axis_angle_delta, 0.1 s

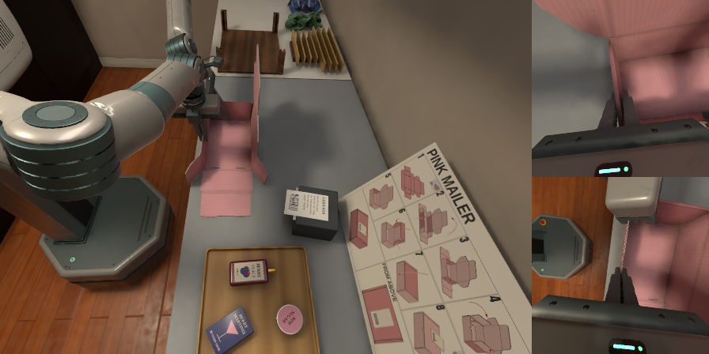R 563 -30 66, 2 18 -98, 100 -3 1, 3. L 625 120 25, 43 -1 -90, -3 -100 0, 12. Base. Camera 684 -613 660, 9 58 -81, 100 -6 6

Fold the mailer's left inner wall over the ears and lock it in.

right position: 0.1 -0.1 -1.1; rotation: -0.32 -0.37 -0.87 0.9; gripper: 0.0
left position: -0.1 0.0 -0.9; rotation: -0.31 0.87 -0.39 1.3; gripper: 0.8
base: 0.0 0.0 0.0
